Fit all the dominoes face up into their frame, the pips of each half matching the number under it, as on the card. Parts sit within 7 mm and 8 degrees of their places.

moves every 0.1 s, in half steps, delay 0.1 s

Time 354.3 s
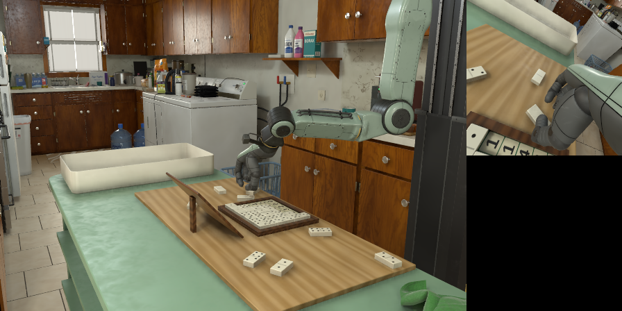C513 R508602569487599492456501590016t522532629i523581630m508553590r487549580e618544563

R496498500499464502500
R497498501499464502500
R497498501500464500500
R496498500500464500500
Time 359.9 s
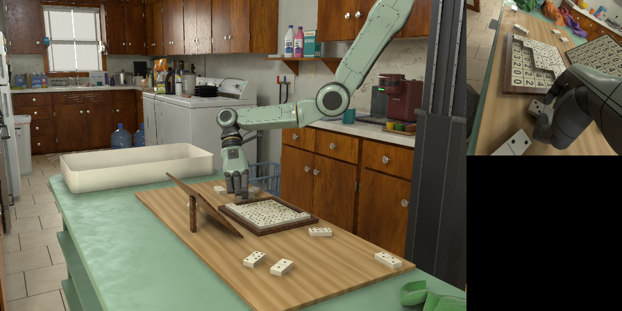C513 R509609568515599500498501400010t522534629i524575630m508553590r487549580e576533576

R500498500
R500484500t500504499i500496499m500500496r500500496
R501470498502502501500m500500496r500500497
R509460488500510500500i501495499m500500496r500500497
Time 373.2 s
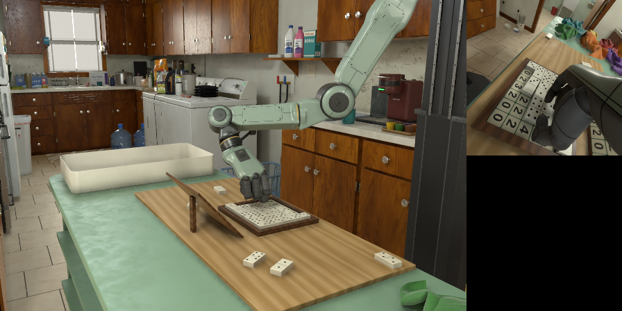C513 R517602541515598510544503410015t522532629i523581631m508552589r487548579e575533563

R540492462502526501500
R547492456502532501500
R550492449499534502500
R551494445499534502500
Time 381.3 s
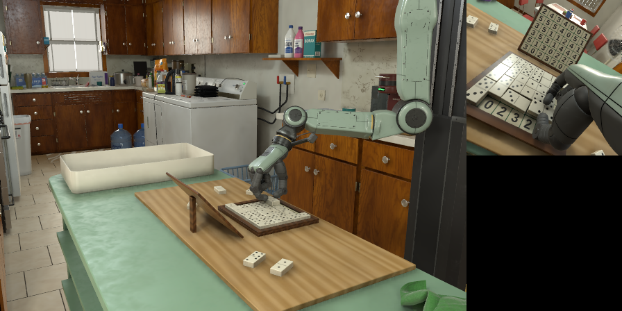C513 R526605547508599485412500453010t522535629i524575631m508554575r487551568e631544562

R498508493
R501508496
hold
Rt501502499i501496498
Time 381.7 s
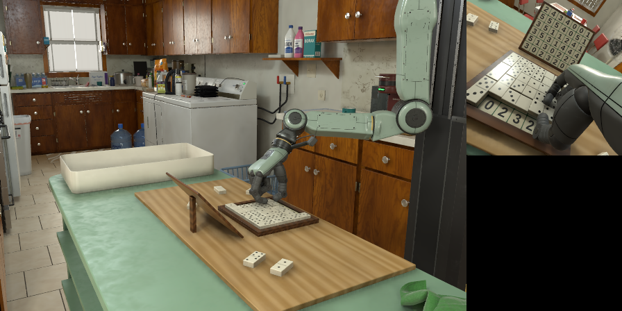C513 R526606546508599485412500453010t522535629i524575631m508554575r487551568e631544562

Rt501501499i500498499
R500496500t500499500i500501500
R500488500
R500482500t500498500i500501500
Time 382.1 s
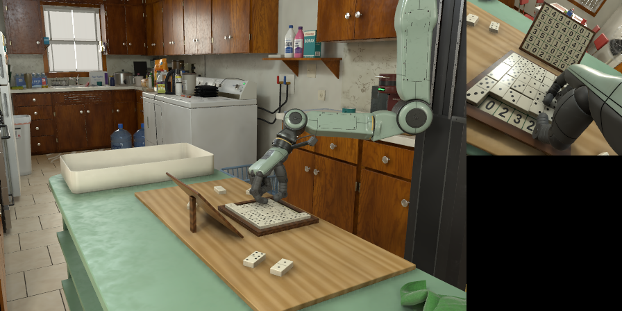C513 R526606546508599485412500453011t522535629i524575631m508554575r487551568e631544562

R500488500t500497500i499505500m500499505r500499504
Rt500497500i499505499m500498508r500499506
Rm500499510r500499506
Rm500500507r500499506
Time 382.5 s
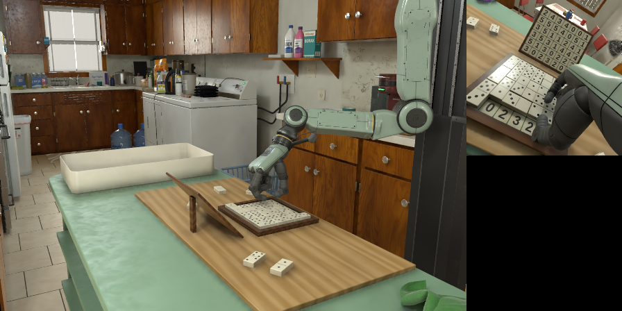C513 R526604546508599485412500453015t522531629i523580631m508552581r487550572e631544562

R497498501m500501506r500499506
R490492503498502499500r500499505
R479488505498506499500
R460488510497510497500
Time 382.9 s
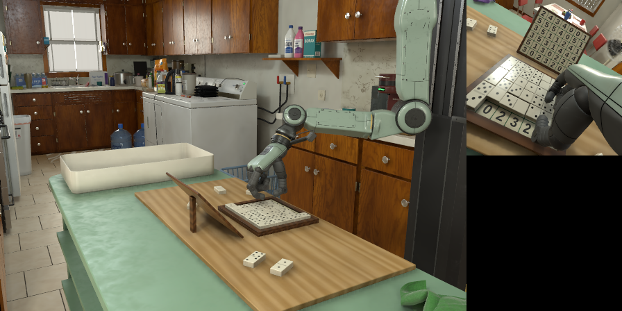C513 R525603546508598484411500454016t522531629i523581630m508553589r487549579e630544562

R443488514493514495500m500500501
R429490517489520496500
R417494521489522496500
R409496525489524496500
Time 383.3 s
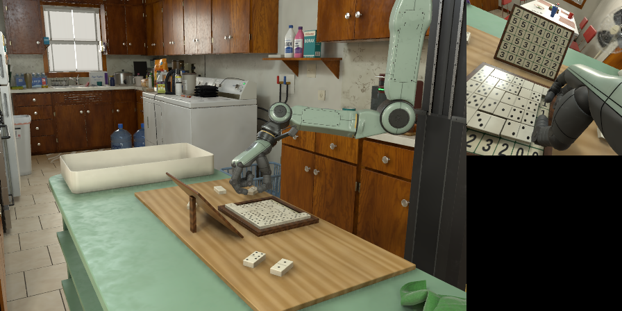C513 R511600549509597477406501466016t522531629i523581630m508553590r487549580e620544564

R405496523488526498500
R405500523487526499500
R407504524487526499500
R414506522487524499500
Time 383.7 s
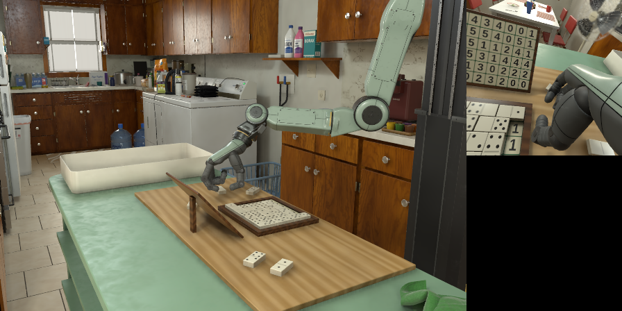C513 R490600554507594466401501484016t522531629i523581630m508553590r487549580e602542567

R424506520489522500500
R436508516493518502500
R448508512495516502500
R462508509496512500500
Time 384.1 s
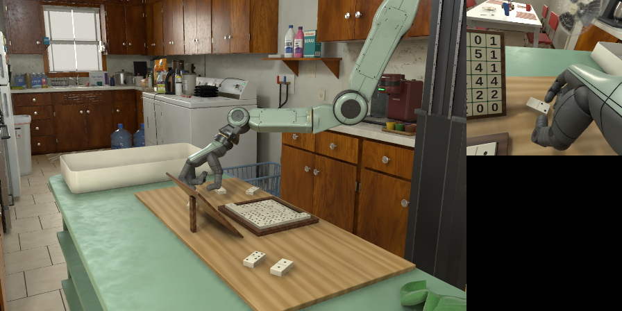C513 R473602558502591458400501499016t522531629i523581630m508553590r487549580e587538570

R474508507497508501500
R486506503499504502500
hold
hold
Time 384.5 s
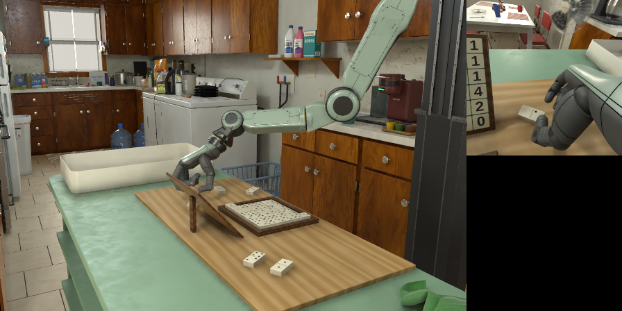C513 R468603559499590455400501504016t522531629i523581630m508553590r487549580e582536571

hold
hold
R502514484
R502528468
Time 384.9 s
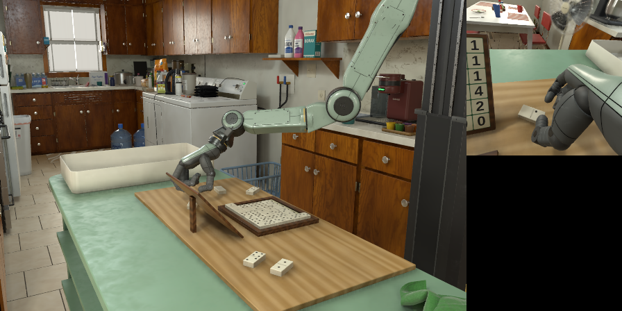C513 R468603559499590456400501504016t522531629i523581630m508553590r487549580e582536571

R502532473
R499524485
R500512496
hold
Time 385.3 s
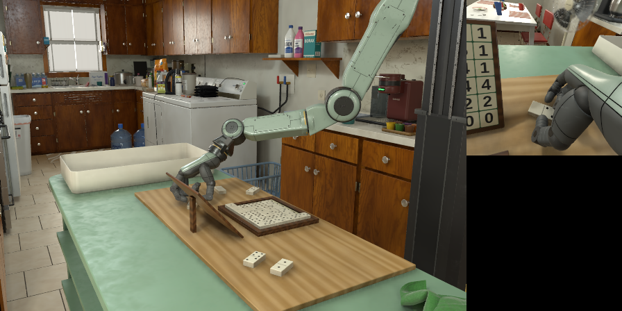C513 R469609553499590456400501504016t522531629i523581630m508553590r487549580e581536570

hold
Rt500504500i500497500
Rt500505500i500495500
hold
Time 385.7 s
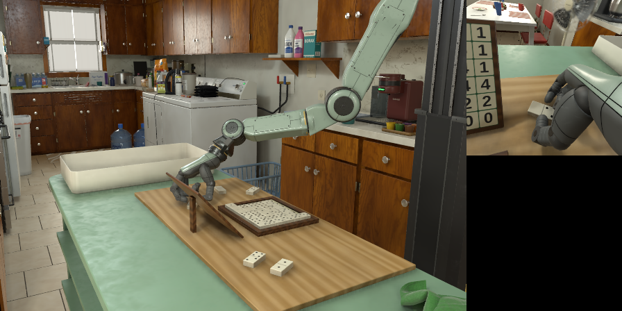C513 R469609554499590456400501504014t522533629i523580630m508553590r487549580e581536570

Rt500503500i500495500
Ri500495500
Rt500497500i500499500
Rt500500498i500498498m500500498r500500499
Rt501502498i501497498m500499496r500500496
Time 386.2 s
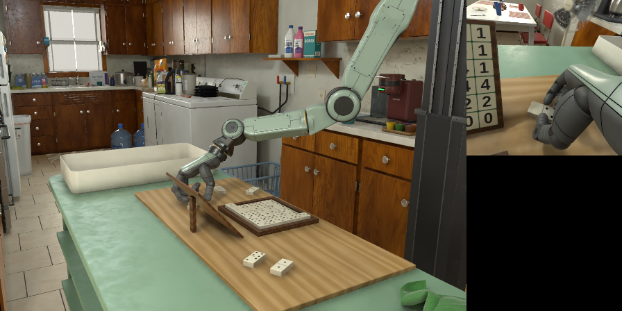C513 R469609554499590456400501504010t522534629i524575631m508553590r487549580e581536570

R500494500t501505498i501495498
R500478500m500500496r500500496
R510464497m500500496r500500497
R524454494500496500500m500500496r500500497
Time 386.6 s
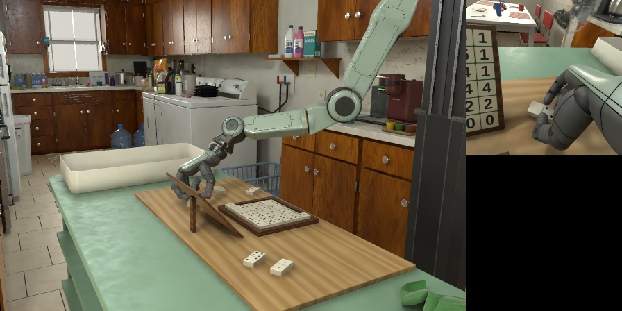C513 R469606554499590456400501504009t523535629i524575631m508552585r487549575e582536570

R544456487498490499500t500504498m500500496r500500497
R567468481498484499500m500500496r500501497
R585482475500480500500
R592488473500478500500m500500497r500501497
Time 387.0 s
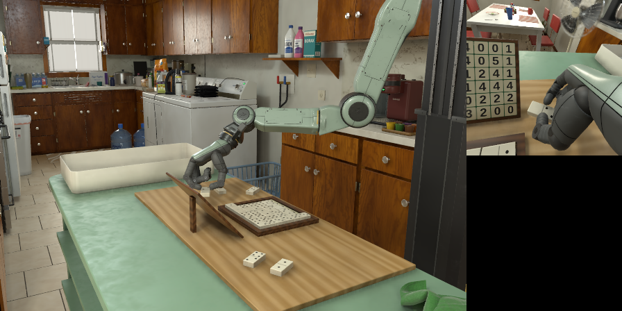C513 R481598550502590456400501496009t523535629i524575631m508552579r487549571e592540568

R597492471498478499500
R597496471498478499500m500501498r500501498
R595500470499478497500
R596502473499478497500m500502499r499502499
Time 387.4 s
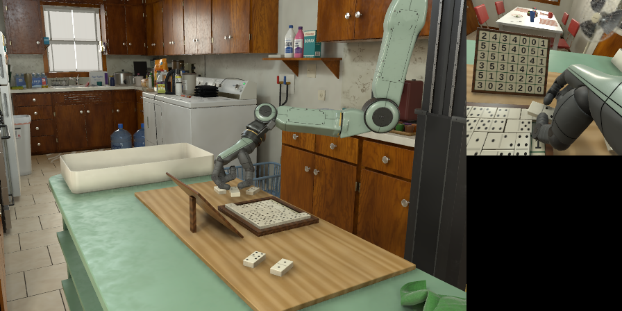C513 R502596544509590457402500480010t523535629i524575631m508553577r487551568e609544566

R597504471498478499500
R597506471498478499500
R593508472499478497500
R582508476499480497500
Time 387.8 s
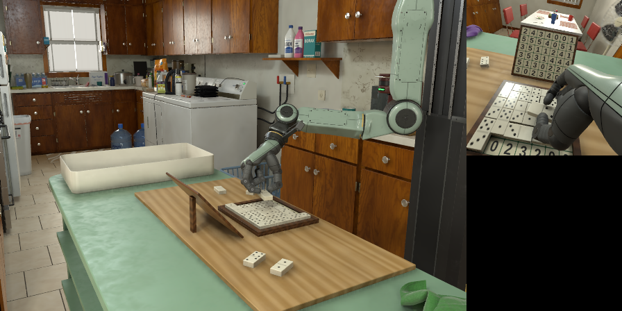C513 R524597538516590459406500465010t523535629i524575631m508554576r486552568e625544563

R571510478498484499500
R559514482498486499500
R546516486499488497500
R531518491499492497500
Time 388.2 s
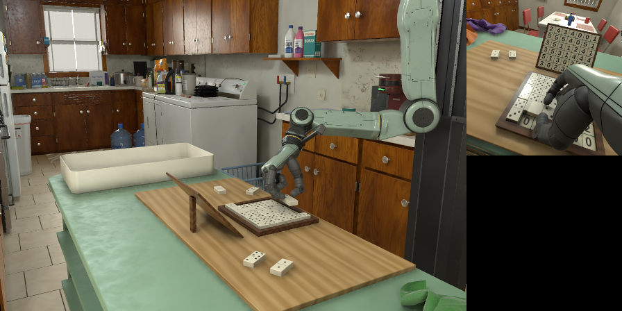C513 R539600534521590461411501454010t523535629i524575631m508554576r486552568e636543561

R519514495
R507506498
hold
hold
R499502502501496503500
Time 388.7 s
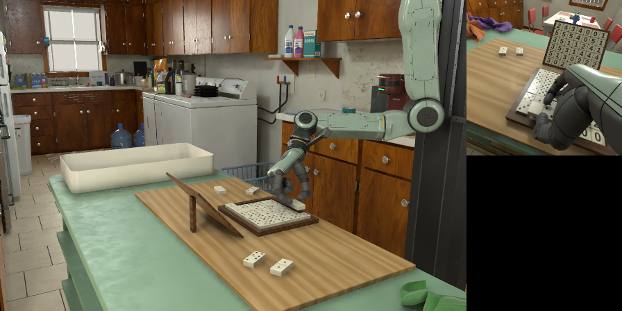C513 R543602533523589461412501452010t523535629i524575631m508554576r486552568e639543561

R500506504501492503500
R500512504
R497516501
R496514494
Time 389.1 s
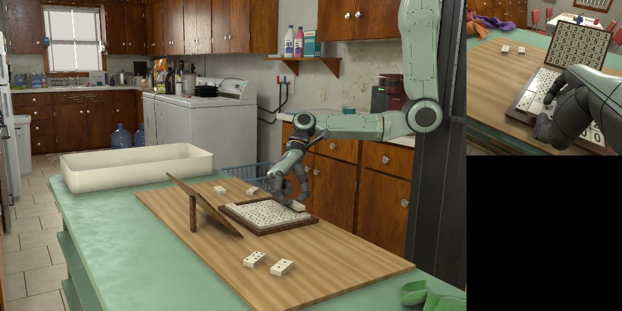C513 R543603534523590462414500449010t523535629i524575631m508554576r486552568e637543561

R494508489
R497506492
R500506496t499503499
R501504498
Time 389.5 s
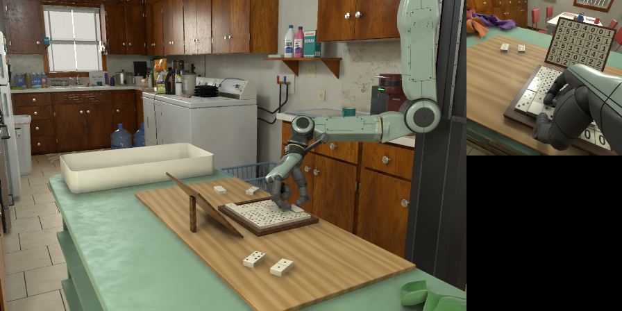C513 R542606532523590463414501449010t523535629i524575631m508554576r486552568e636543561

R500502500i500496499
R500498500t500501499i500499499
R500494500t501500500i500501500
R500488500t501499500
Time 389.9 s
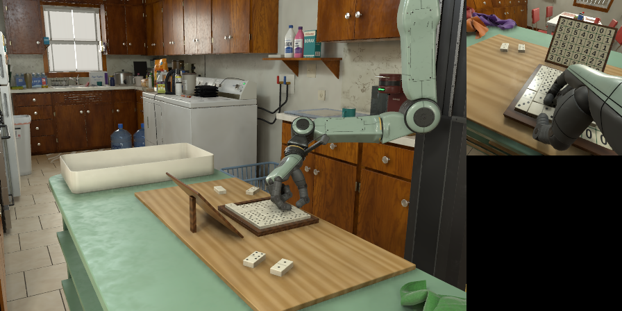C513 R542606532523590462414500449011t522535629i524575631m508554576r486552568e636543561

R500484500i500502500
R500490500t500497500i500504500m500499504r500498503
Rt499497500i499505500m500498508r501497507
R500500500m500498509r501497508
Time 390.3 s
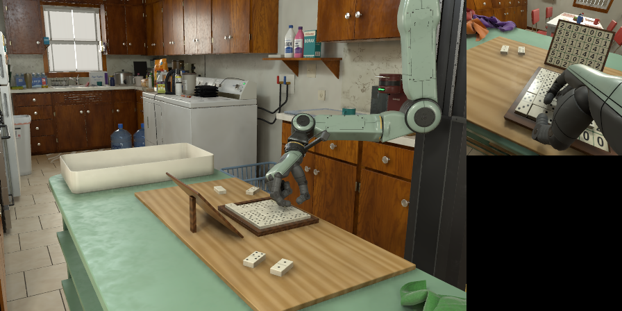C513 R542604532523590463414500449013t523533629i524577631m508554577r486552568e637543561

Rm500499508r501498508
R498498499m500500505
R495492492502502501500m500500503r500500503
R488484480504506501500m500500502
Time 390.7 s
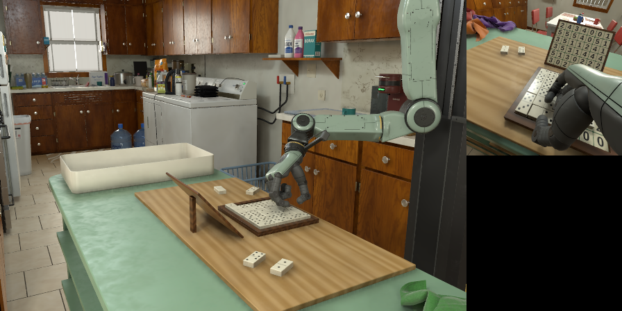C513 R542604532523590462414500449016t522531629i523581631m508552587r487548578e637543561

R481482467506512500500
R475486454511518500500r500500501
R477490444511524498500
R478490440511526500500
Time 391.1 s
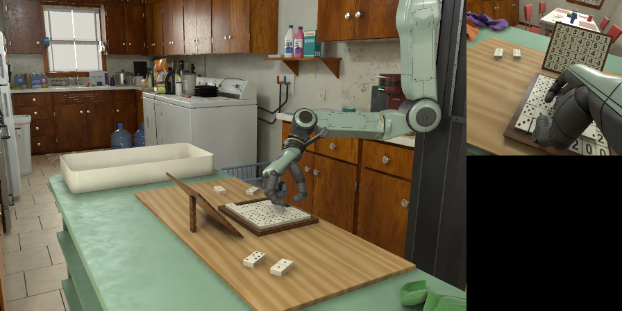C513 R537600525520592466410503456016t522531629i523581631m508552589r487548579e637543564

R482490437510528502500
R486488432508528501500
R489490429506528502500
R491492430505528504500
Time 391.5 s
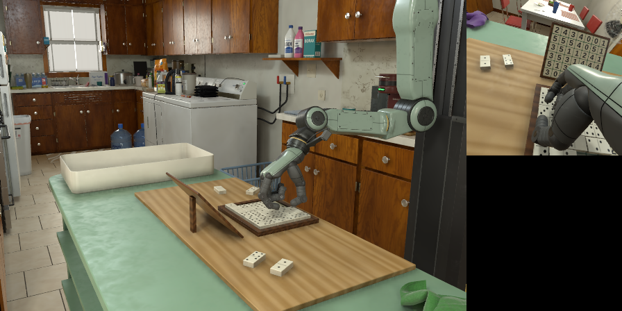C513 R533598511514594470403507476016t522531629i523581631m508552589r487548580e635543568

R494492431503528503500
R498492428503528503500
R499494426503528503500
R499498426503530503500
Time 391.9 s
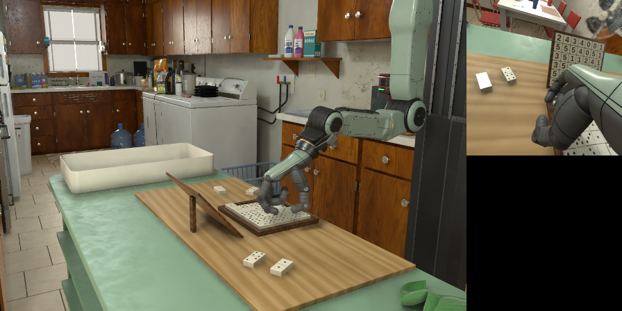C513 R531597495505596472400505498016t522531629i523581631m508552589r487548580e627544568

R498502422506534502500
R497504419506534502500
R494504422506534500500
R493508429509534499500
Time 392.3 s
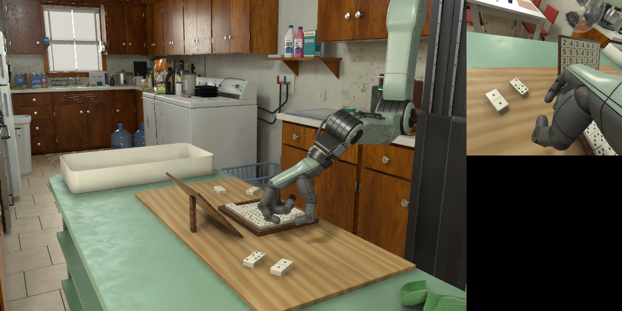C513 R531597478496597475403501523016t522531629i523581631m508552589r487548580e616544557

R492510437509532499500
R492510448508528497500
R494512459506524496500
R496514473504518495500
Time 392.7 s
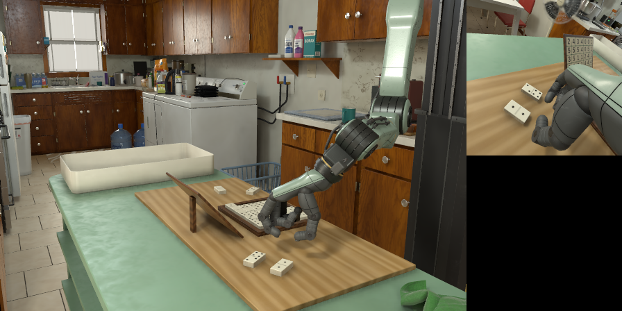C513 R529599464491598483411500546016t522531629i523581631m508552589r487548580e606540538

R498514482503514497500
R502512490503510497500
R501508496501504498500
R500502500
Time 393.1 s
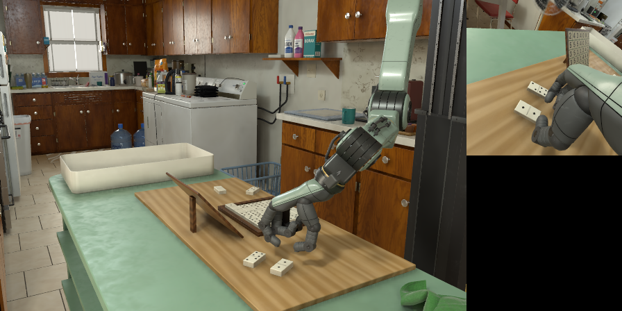C513 R529602459492599488417500556016t522531629i523581631m508552589r487548580e602536528

hold
hold
R490516487
R482530476
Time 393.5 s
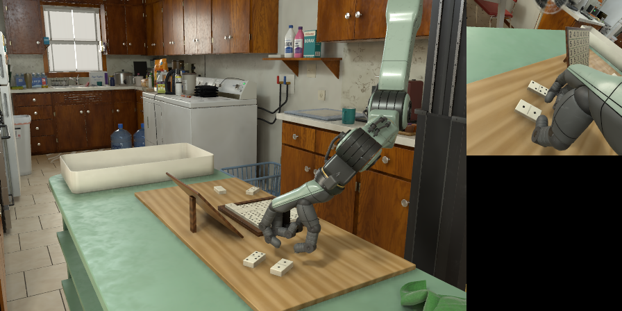C513 R529603459492599487417501556016t522531629i523581631m508552589r487548580e602536528

R483530476
R492524488
R497512497
R500502500498500499500
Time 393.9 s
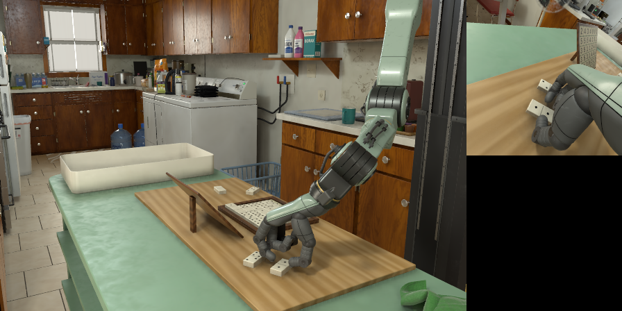C513 R525609455492599488417501556016t522531629i523581631m508552589r487548580e598533522

hold
Rt500502500i500498500
Rt501505500i501495500
Ri501495500
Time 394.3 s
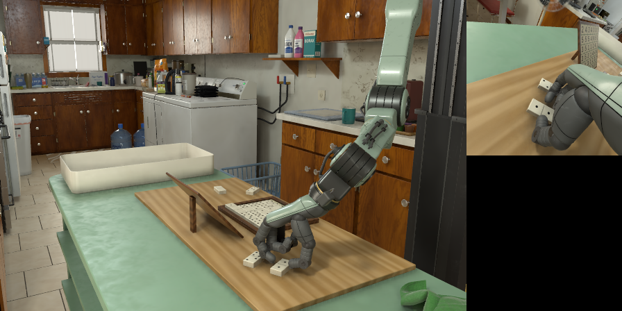C513 R525609455493599487417501556016t522531629i523581631m508552589r487548580e598533522

Ri501495500
Rt500502499i501495500
Rt500498499i500499499
Rt500500498i500498498m500500499r500500499
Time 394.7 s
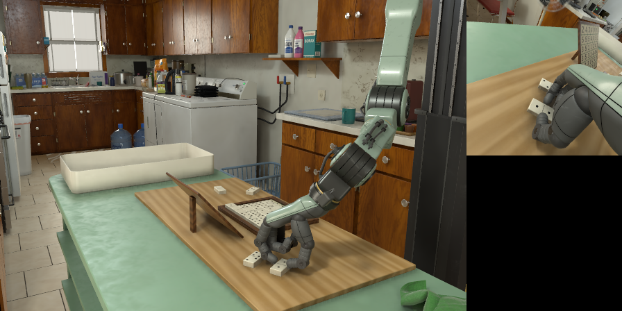C513 R525609455492599487417501556009t523535630i524575631m508552589r487548580e598533522

Rt500503498i500497498m500500496r500500496
R500498500
R499484502t500504499i500496499m500500496r500500496
R498468506i501495498m500500496r500500497
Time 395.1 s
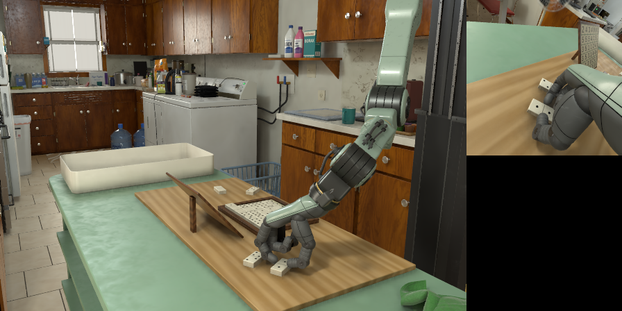C513 R525609455493599487417501556010t522535629i524575631m508552586r487549577e598533522

R496456520500504500500m500500496r500500497
R493452540500506500500m500500496r500500497
R487462566500508500500m500500496r500501497
R484476590502512501500
